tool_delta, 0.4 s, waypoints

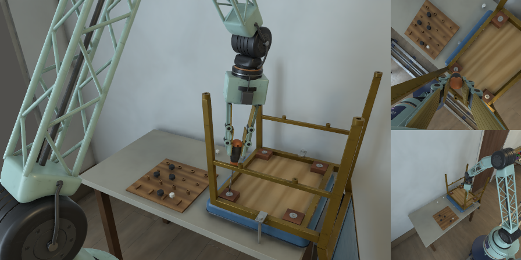R 105 514 898, -12 99 -4, 99 12 0, 31. Base. Camera 803, -2 44 90, 100 6 0

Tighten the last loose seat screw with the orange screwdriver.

R501504500498501425469 B500500500
